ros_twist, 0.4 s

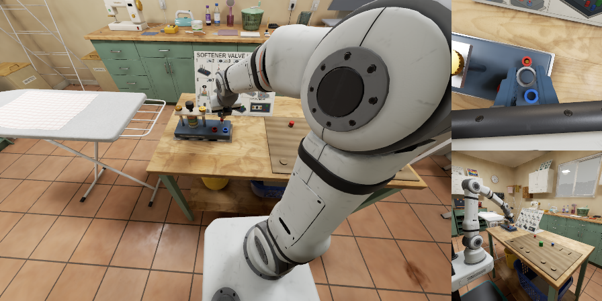R 544 133 120, 50 9 -86, 18 -98 1, 23. Base. Camera 0 146 527, 63 -3 -77, -5 -100 0

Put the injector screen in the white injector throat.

twist: {linear: {x: 0.060, y: 0.012, z: -0.055}, angular: {x: 0.00, y: 0.00, z: 0.00}}
gripper: {position: 0.000}
cmd_vel: {linear: {x: 0.000, y: 0.000}, angular: {z: 0.000}}
